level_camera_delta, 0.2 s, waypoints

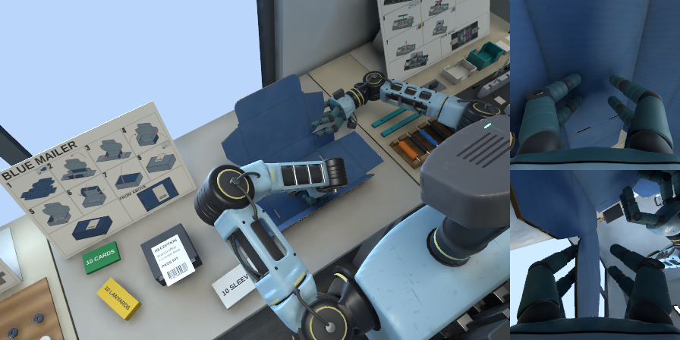R 121 863 682, -85 19 -49, 37 -45 -81, 39, tips 18 -27 131, 19 28 131, -19 28 131, -19 -28 131. L 91 943 518, -20 91 36, -44 -41 80, 38, tips 19 27 131, 19 -27 131, -19 -27 131, -19 28 131. Base. Camera 1752, -5 85 52, 100 6 0

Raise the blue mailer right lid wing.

R498500503498501499501t500500500i500500501m500500500r500500501 L500511499501500500524t500500500i500476500m500478501r500500500 B500500500
